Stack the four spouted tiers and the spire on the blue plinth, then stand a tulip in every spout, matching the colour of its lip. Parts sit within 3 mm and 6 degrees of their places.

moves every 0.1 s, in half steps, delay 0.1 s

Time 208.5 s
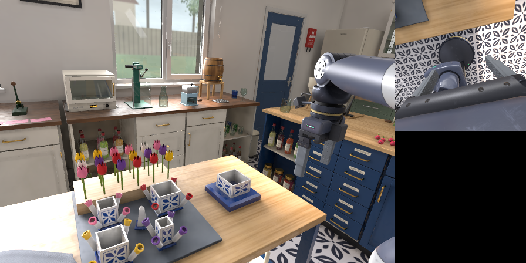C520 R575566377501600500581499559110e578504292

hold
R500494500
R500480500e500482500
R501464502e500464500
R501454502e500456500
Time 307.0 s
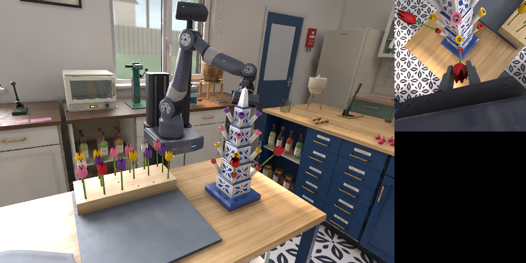C520 R552574489487585449401489506029e490492556

hold
R496500498
hold
R494498499
hold
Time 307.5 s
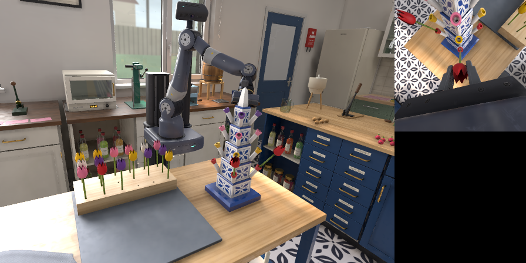C520 R552574489488585449401489506029e490492556

hold
hold
R496504495
R496510491
R495516486
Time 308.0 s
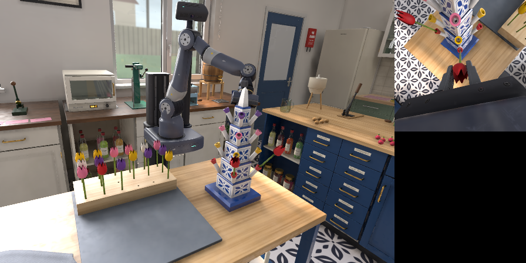C520 R552575488488585449401489506029e490492556

R495522486
R495526484
R494528482
R493530480
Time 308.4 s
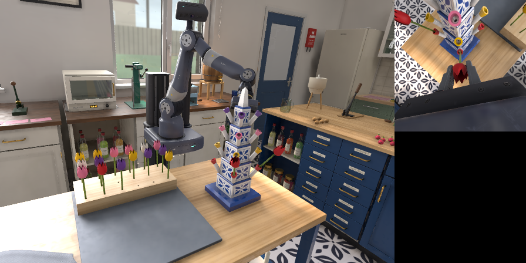C520 R551580485487585449401489506029e492493554

R492526483499500498500
R494520489
R495512494
hold
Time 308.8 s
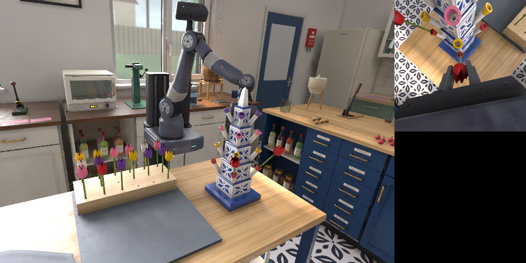C520 R550585482488585448401490506029e494494552

hold
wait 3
R500498500
hold
hold
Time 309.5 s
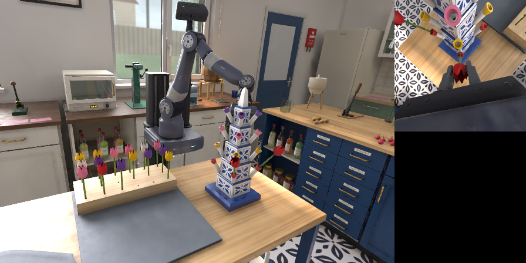C520 R550586481488585448401490506029e495494551

hold
R497500500500500500523
hold
hold
hold
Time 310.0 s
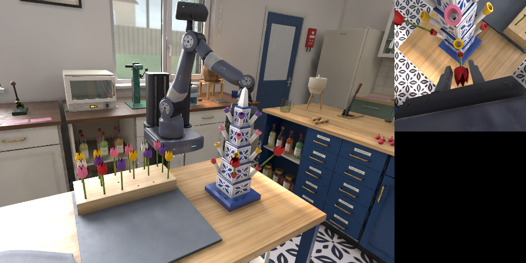C520 R550586481488585448401489506044e495494551

hold
hold
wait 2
R501482514
R503462528
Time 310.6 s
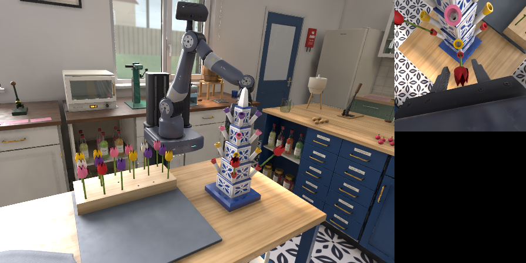C520 R550586482488585448401489506052e495494551

R504450532
R498450531
R475454514503502498500
R447460492506502495500
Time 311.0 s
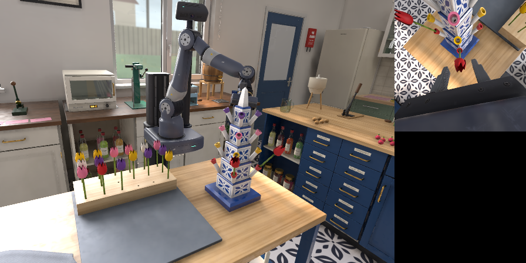C520 R550575488488585448401490506052e490492556

R417470470511502494500
R399478456514502492500
R389490446514502492500
R392504446512500496493
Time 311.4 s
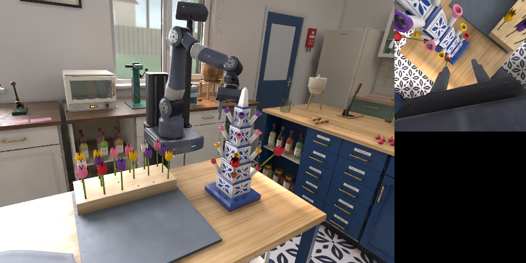C520 R532569481492590456400495507052e478489560

R394516445513502498500
R391522442513502498500
R393524440512502499500
R393524440512502499500
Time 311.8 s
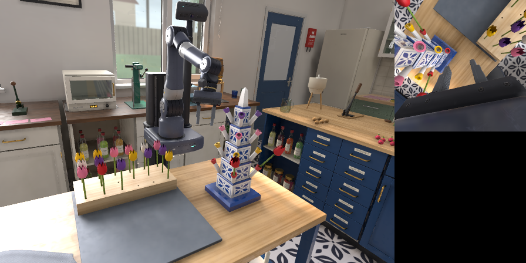C520 R508573468494594466400497507045e473489559

R390524440512502499500
R393520440512502499500
R394518442513502498500
R391518442513502498500
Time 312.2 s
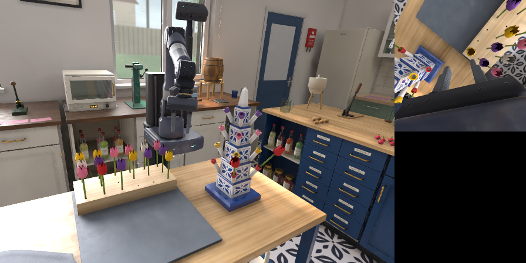C520 R484578455496597475400498508045e472490550

R393520440512502499500
R393520440512502499500
R392520439512502499500
R392520439512502499500
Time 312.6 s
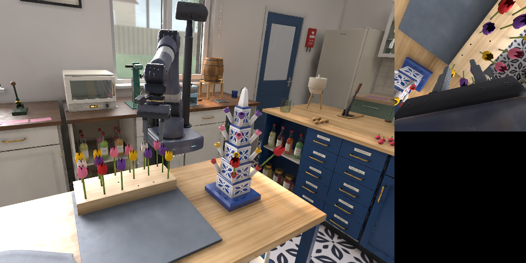C520 R461582442498599485400499509045e467495533

R396520441512502499500
R396520441513502498500
R401520444512502499500
R409520448510502500500
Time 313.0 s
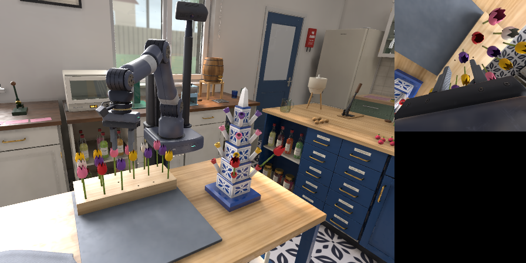C520 R438587429500600495401500510045e457507515

R435522464507500500500
R460524480504500499500
R484514492
hold
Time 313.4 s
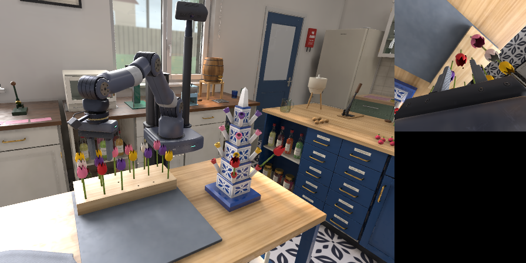C520 R425592422501600500401501511045e449520503

hold
hold
R500498503
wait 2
R502498503
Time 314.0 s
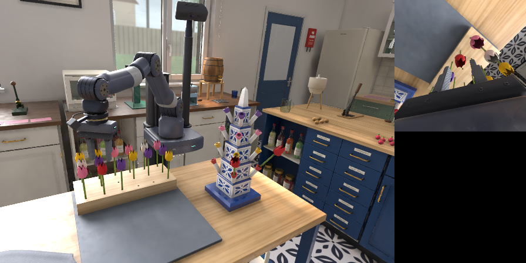C520 R425592422500600500401500511045e448520502

hold
hold
hold
R501512502
R501528502
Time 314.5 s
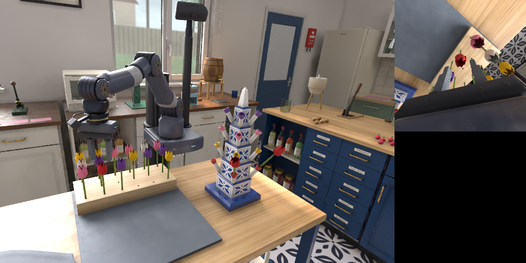C520 R425592422500600500401500511045e448520502

R498544501
R498552501
R500546503
R501530502
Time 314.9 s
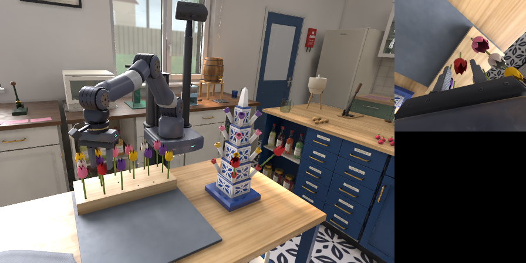C520 R425601422500600500401500511045e448522501

R501512502
hold
hold
R500498503500500500482
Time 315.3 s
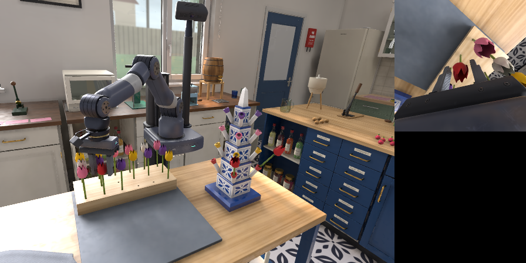C520 R425605422500600500401500511045e448523500

hold
hold
hold
hold
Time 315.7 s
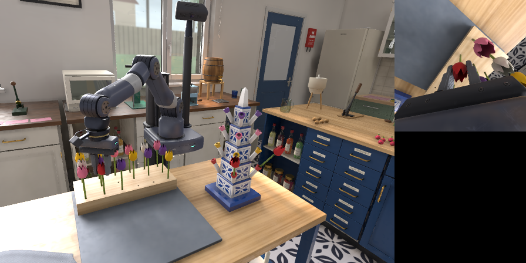C520 R425605422500600500401500511029e448523500

hold
R501478502
R501456502
R501438502
R506434501
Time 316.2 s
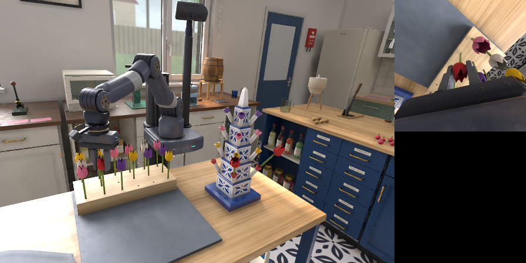C520 R425599422500600500401500511029e448522501

R525440494495494496500
R551450492488488491500
R578460501485484484500
R599466516486480481500
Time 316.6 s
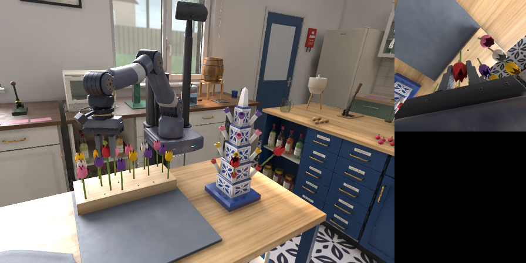C520 R433587420505600494400505505029e450517504

R606470541488478481500
R606472561493478480500
R604474572494478479500
R603476570494478479500
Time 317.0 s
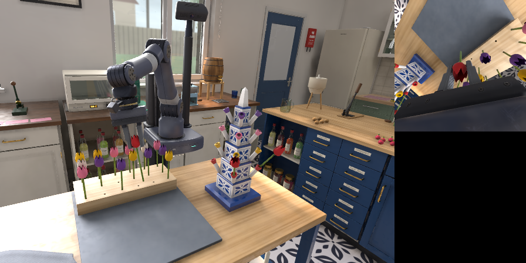C520 R456581430521597489403520487029e458506516

R604476569493480480500
R606478568490480480500
R606478571490478480500
R602478569493478480500
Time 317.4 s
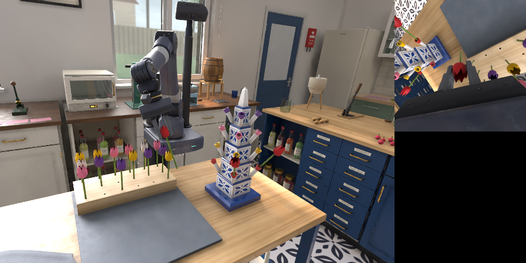C520 R479576445537592487410532470029e464497531

R595480564492482483500
R588484557492484483500
R564496539493488488500
R543506520497492492500
